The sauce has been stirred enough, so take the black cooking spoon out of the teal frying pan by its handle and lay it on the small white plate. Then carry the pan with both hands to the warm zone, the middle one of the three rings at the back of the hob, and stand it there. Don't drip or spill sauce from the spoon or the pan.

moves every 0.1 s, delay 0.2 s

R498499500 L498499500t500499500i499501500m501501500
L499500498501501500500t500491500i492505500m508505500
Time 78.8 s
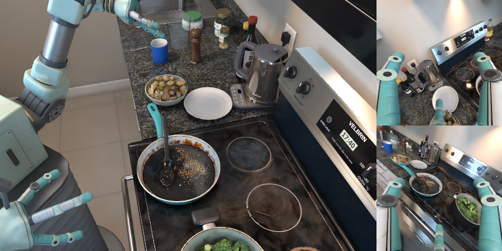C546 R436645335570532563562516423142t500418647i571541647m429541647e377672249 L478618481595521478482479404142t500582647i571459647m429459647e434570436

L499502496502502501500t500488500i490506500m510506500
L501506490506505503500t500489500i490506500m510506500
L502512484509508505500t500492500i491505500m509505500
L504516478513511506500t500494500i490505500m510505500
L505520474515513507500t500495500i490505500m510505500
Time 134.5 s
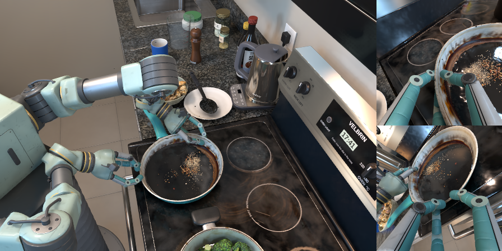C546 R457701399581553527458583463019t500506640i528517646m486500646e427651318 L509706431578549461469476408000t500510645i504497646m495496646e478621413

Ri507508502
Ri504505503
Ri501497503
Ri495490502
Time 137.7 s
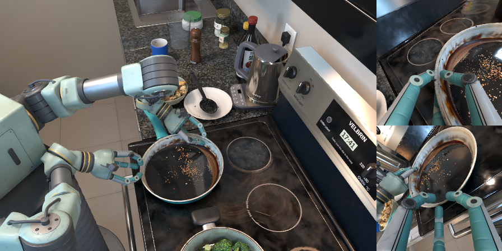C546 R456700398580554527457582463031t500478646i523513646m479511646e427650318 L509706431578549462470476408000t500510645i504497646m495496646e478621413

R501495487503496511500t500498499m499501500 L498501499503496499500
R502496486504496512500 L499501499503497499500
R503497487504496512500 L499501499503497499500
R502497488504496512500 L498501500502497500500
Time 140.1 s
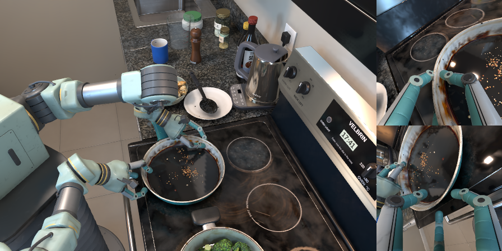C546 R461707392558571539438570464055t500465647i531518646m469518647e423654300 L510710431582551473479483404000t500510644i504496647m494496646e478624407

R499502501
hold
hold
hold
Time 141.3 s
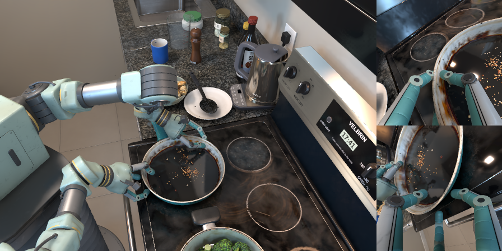C546 R462710392559571539438570464052t500466647i530517646m470517647e423656300 L510710431582551473479483404000t500510644i504496647m494496646e478624407

Rt500517495m510495499
Rt500517495m510495499
Rt500516494m510494498
Rt500515495i499499500m510494497
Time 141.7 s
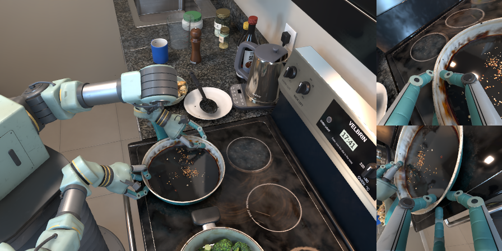C546 R462709392559571539439570464022t500489644i522513647m481511648e423656300 L510710431582551473479483404000t500510644i504496647m494496646e478624407

R497500499500499500500t500515494i499496500m511494496
R497500499t500517493i499494500m511493496
Rt500517492i499491499m509492496
Rt500517491i498489498m506492497
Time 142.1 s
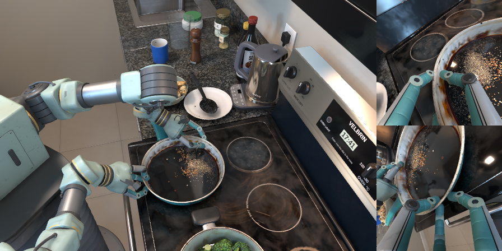C546 R462709392559571539439571464015t500493646i522515647m490508647e423655300 L510710431582551473479483404000t500510644i504497647m494496646e478624407

Ri498487496m504492497
hold
R497498499 L498496500
R497495500i501497500 L498494500
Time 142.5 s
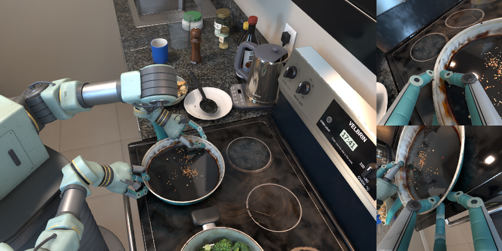C546 R462709392558571540439570464013t500493647i521514647m491508647e423655300 L510710431582551473479483404000t500510644i504497647m494496646e478624407

R497492500499500499500i501496500 L498492500
R497490500499500498500i501495500 L498491500499500499500
R496488500498500497500i502492499m504490496 L498490501498500498500
R496487501t500515491i502488498m504489496 L498489502497499497500
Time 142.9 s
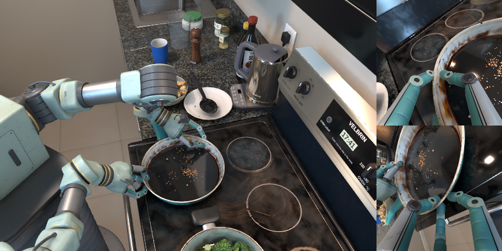C546 R462708392558572539438570464014t500495646i521516647m491510648e423654301 L510709431582551473479483404000t500510644i504497647m494496646e478623407

R496487501498499497500i501486498 L498489502497499497500
R496487501498499497500 L498489501
R496488500 L498490500498500498500
R497489500499500498500 L498491500
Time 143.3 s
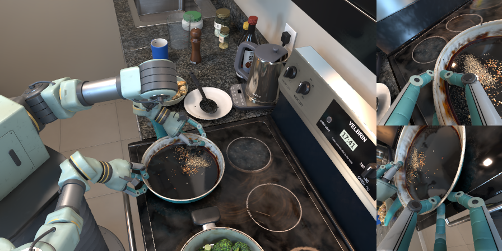C546 R462706393560571537439570462014t500494646i521515647m491510648e424651302 L509706431583549472479481404000t500510644i504497647m494496646e477621409

hold
R497492500
hold
hold
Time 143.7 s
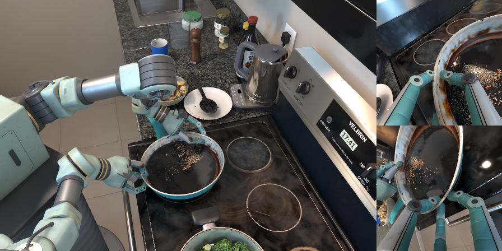C546 R462704393561571536440570461014t500494647i522514647m491509648e424648303 L509704431583547471478480405000t500510644i504496647m494496646e477620411

hold
hold
R498500499501499499500 L498499499
R498502499 L498501499501499501500
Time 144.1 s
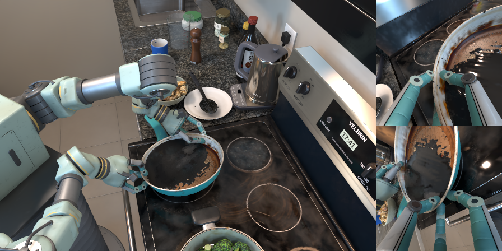C546 R461703393561571536440570461014t500494646i523513647m491509648e424648303 L509704431583547471478480405000t500509644i504496647m494496646e477620411

R498506499502499500500 L498504499502499502500
R498507499503500501500 L499505499503499502500
R498508498503500501500 L499506498503500502500
R498508498503500501500 L498506499503500502500
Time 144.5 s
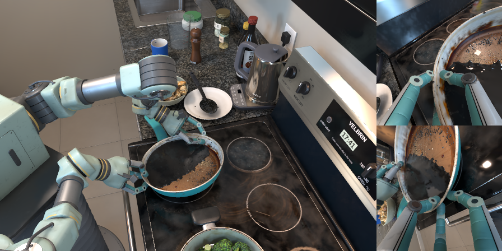C546 R462704393560571536441570461014t500495646i523513647m491509648e424649302 L510705431583547471478480404000t500509644i504496647m494496646e477621411

R498508498502499501500 L498506499503500502500
R498507499 L498505499
R498504500501499500500 L499503499
hold
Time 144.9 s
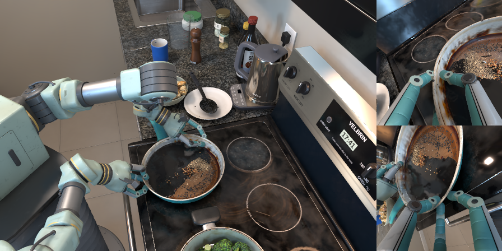C546 R462708392559571539439570464014t500494647i522514647m491508648e423654300 L510709431582550473479483404000t500509644i504496647m494496646e478624407

R498503500500500500500
hold
hold
hold
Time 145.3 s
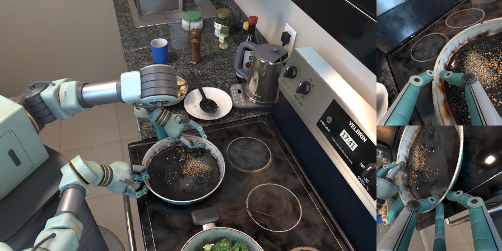C546 R462708392559571540439571465014t500493647i522513647m491507647e423654300 L510710431582551473479484404000t500509644i504496647m494496646e478624407

hold
hold
hold
hold
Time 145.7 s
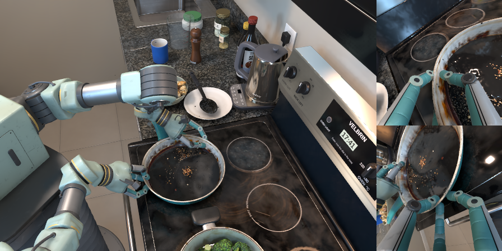C546 R462708392559571540439571465014t500492647i522513647m491507647e423654300 L510710431582551473479484404000t500509644i504496647m494496646e478624407

hold
hold
hold
hold
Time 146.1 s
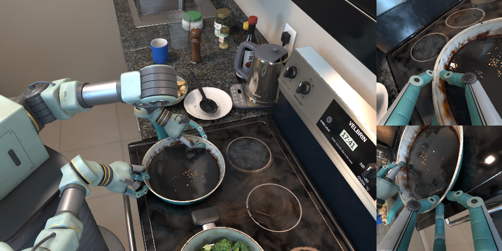C546 R462708392559571540439571465014t500492647i522513647m491507647e423654300 L510710431582551473479484404000t500509644i504496647m494496646e478624407

hold
hold
hold
hold
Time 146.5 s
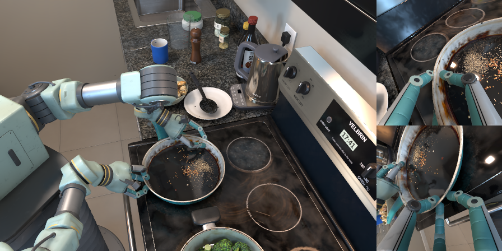C546 R462708392559571540439571465014t500492647i522513647m491507647e423654300 L510710431582551473479484404000t500509644i504496647m494495646e478624407

R498504500t500513494i499500500m503494498
Rt500504498i499500500m501498499
Rt500499500i501500500m499500500
Rt500498500i503501500m498501500 L497497499
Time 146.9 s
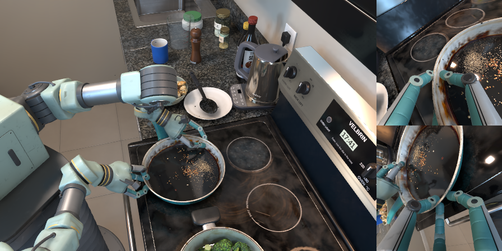C546 R462708392559571540439571465014t500492648i522513647m491507647e423654300 L510710431582551473479484404000t500509644i504496647m494495646e478624407

Rt500497500i504502500m496502500
Rt500495499i505502500m495503500
Rt500482499i511506500m488506500
Rt500481499i511506500m486507500
